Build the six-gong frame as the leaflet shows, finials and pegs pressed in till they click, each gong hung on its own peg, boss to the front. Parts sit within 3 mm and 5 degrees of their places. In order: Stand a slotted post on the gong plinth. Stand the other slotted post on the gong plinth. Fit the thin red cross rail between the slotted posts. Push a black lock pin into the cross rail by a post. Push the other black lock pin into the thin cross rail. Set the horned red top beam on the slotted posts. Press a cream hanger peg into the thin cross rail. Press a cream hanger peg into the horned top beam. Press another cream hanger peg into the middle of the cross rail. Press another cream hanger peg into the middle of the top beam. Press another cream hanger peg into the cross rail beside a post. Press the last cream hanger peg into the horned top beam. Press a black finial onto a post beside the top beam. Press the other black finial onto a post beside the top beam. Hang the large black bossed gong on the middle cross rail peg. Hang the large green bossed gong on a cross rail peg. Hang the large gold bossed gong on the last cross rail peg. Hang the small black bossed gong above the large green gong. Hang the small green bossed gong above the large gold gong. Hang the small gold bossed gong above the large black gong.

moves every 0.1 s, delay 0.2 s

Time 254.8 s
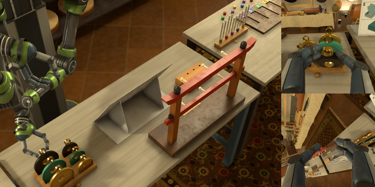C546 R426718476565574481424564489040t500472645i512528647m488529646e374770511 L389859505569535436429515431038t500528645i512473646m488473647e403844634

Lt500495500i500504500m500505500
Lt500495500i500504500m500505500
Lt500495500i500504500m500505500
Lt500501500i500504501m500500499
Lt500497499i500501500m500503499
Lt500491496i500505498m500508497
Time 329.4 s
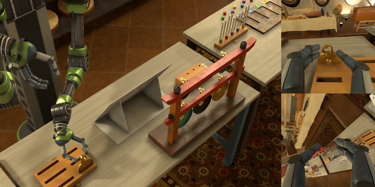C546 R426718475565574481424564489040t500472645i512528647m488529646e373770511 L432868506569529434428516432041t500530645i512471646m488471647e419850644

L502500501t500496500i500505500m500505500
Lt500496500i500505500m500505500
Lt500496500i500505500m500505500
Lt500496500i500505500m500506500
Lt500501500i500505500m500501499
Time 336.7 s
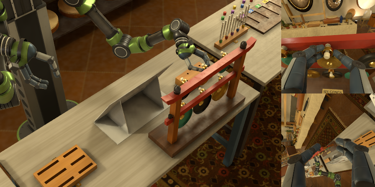C546 R426718475565574481424564489040t500472645i512528647m488529646e373770510 L572806587570529435429518432021t500520644i512482646m488482646e478835659

hold
hold
L501502501t500489497i500511496m500512496
Lt500495499i500505499m500505499
Lt500501500i500499500m500499500
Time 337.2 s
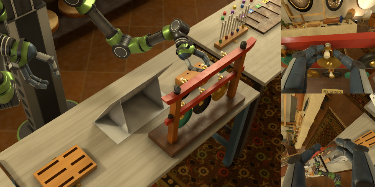C546 R426718475565574481424564489040t500472645i512528647m488529646e373770510 L572807587570529435429518432021t500520644i512482646m488482646e478836659

Lt500501500i500498500m500498500
Lt500503500i500497500m500497500
Lt500503500i500496500m500496500
Lt500508500i500491500m500492500
Lt500506500i500493500
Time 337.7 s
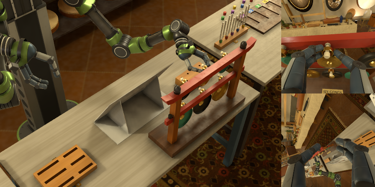C546 R426718475565574481424564489040t500472645i512528647m488529646e373770510 L572807587570529435429518432026t500523645i512480646m488479647e478836659

hold
hold
L500501502
L497499505
L492498510
L485495516
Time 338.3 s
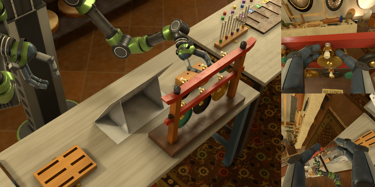C546 R426718475565574481424564489040t500472645i512528647m488529646e373770510 L572807587570529435429518432041t500530645i512472647m488471647e478836659

L479492521
L474484526
L471476530
L473471528
L477471524
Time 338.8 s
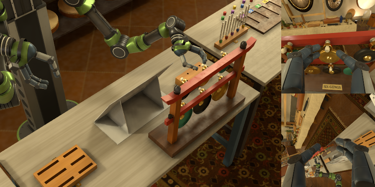C546 R426718475565574481424564489040t500472645i512528647m488529646e373770510 L566804592570529435429518432041t500530645i512472647m488471647e475838662

L485478517
L492486510
L497494505
hold
hold
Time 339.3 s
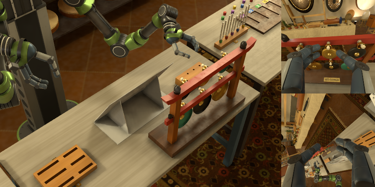C546 R426718476565574481424564489040t500472645i512528647m488529646e373770510 L558795600570529435429518432041t500530645i512472647m488471647e475839665

hold
hold
hold
hold
hold
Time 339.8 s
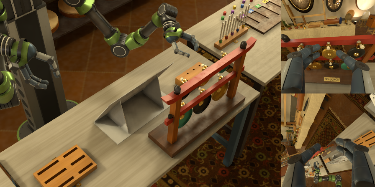C546 R426718475565574481424564489040t500472645i512528647m488529646e373770510 L557793601570529435429518432041t500530645i512472647m488471647e475839665

hold
hold
hold
hold
hold
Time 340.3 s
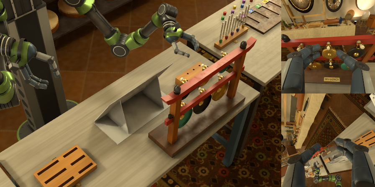C546 R426718475565574481424564489040t500472645i512528647m488529646e373770510 L557793601570529435429518432041t500530645i512472647m488471647e475839665

done
